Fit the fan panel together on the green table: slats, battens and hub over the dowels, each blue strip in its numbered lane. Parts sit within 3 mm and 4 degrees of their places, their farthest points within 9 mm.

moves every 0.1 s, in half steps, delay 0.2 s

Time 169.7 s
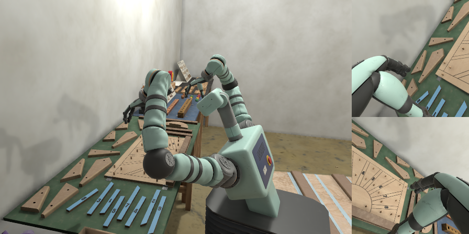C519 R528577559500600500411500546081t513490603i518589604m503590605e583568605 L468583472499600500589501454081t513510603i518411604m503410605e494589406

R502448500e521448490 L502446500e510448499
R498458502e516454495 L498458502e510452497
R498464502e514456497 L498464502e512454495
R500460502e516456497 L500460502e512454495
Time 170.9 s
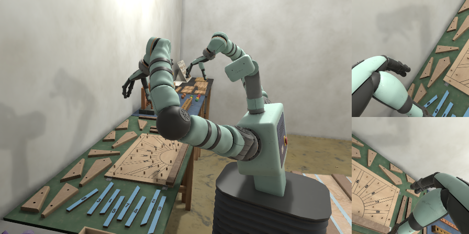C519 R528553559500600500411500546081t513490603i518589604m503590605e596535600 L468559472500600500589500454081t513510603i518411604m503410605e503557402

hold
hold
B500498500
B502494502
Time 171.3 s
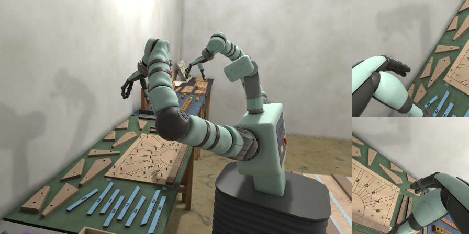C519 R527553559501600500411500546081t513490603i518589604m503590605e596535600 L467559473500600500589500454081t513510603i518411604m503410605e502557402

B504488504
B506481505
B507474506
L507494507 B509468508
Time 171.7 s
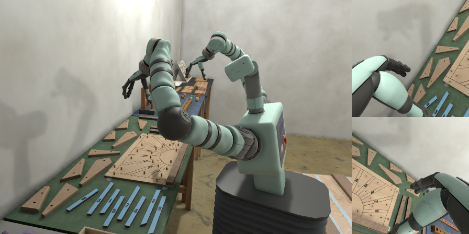C519 R527553562500600500411500546081t513490603i518589604m503590605e596535603 L468559474500600500589500454081t513510603i518411604m503410605e503557405

B512462510
B513457511
B514452512
B516448513
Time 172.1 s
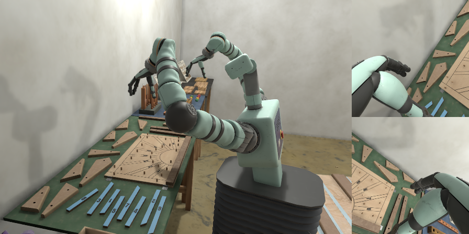C519 R529553576500600500410500543081t513490603i518589604m503590605e596535617 L471559487500600500590500457081t513510603i518411604m503410605e508557416

B518444515
B519440516
B519437516
B519435516
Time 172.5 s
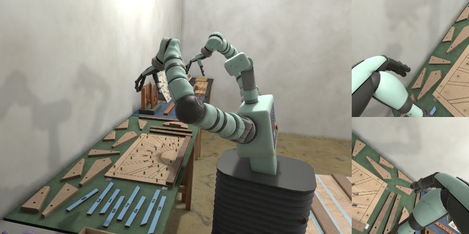C519 R529553597500600500408500539081t513490603i518589604m503590605e594535640 L476559506500600500592500461081t513510603i518411604m503410605e515557436

B520433517
B521433518
B521433518
B521433517
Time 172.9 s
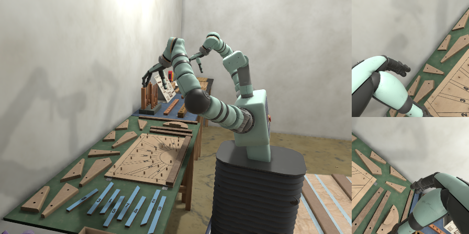C519 R528553626500600500406500534081t513490603i518589604m503590605e590535676 L481559532500600500594500466081t513510603i518411604m503410605e525557467

R502498500 B520434517
B520435517
B519438516
B518441515
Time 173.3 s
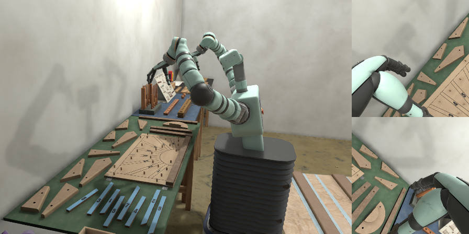C519 R526553649500600500404500529081t513490603i518589604m503590605e587535698 L483559553500600500596500471081t513510603i518411604m503410605e530557487

B517445514
B516449513
B514454512
B512459511
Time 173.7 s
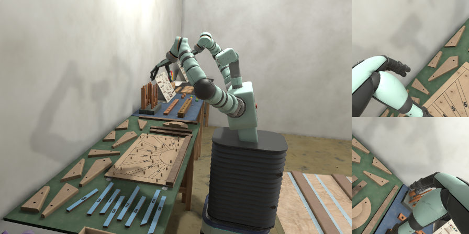C519 R523553672500600500403500525081t513490603i518589604m503590605e581535724 L485559574500600500597500475081t513510603i518411604m503410605e534557511

B511464509
B509469508
B507476506
B505483504
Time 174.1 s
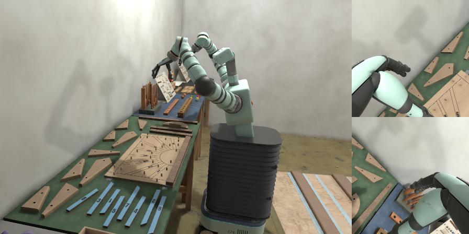C519 R521553688500600500402500522081t513490603i518589604m503590605e577535743 L485559589500600500598500478081t513510603i518411604m503410605e537557528

B503489503
hold
hold
hold
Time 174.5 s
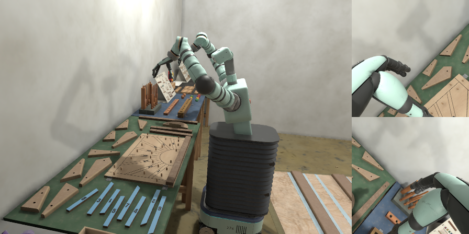C519 R519553694500600500402500520081t513490603i518589604m503590605e575535751 L485559594500600500598500480081t513510603i518411604m503410605e538557535

hold
hold
hold
hold
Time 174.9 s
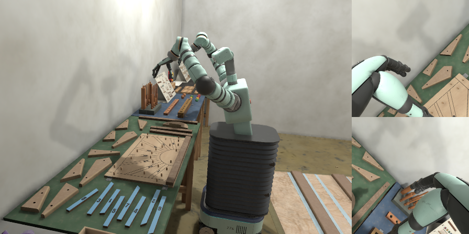C519 R520553693500600500402500520081t513490603i518589604m503590605e575535751 L485559593500600500598500480081t513510603i518411604m503410605e538557535

hold
hold
hold
R502500498498498498500
